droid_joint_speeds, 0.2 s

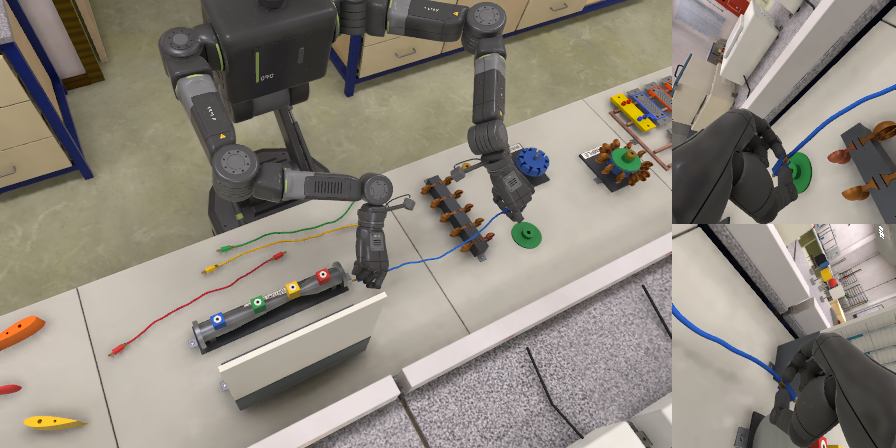R joints 91 5 -94 71 -146 91 -106, 641 -33 66, 10 -37 -92, 97 -15 17, 2, tips 18 34 106, 18 58 108, 6 45 62, -10 43 56, -22 42 51. L joints 109 50 -110 86 54 -59 51, 652 364 115, 5 28 -96, -99 -9 -8, 3, tips 17 -34 106, 18 -59 108, 6 -45 62, -10 -43 55, -22 -42 51. Torso joints 186. Base. Camera 1003 -374 1120, -43 29 -86, 46 89 7

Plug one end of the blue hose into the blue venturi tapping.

[0.04, 0.34, 0.10, 0.55, -0.03, -0.04, 0.68, 1.00, 0.000, 0.000, 0.000, 0.000, 0.000, 0.000, 0.000, 0.000, 0.000, 0.000, 0.000, 0.000, 0.000, 0.000, 0.000, -0.05, 0.23, 0.13, 0.14, 0.14, 0.26, 0.32, 1.00, 0.000, 0.000, 0.000, 0.000, 0.000, 0.000, 0.000, 0.000, 0.000, 0.000, 0.000, 0.000, 0.000, 0.000, 0.000, 0.002, 0.000, 0.000, 0.00]
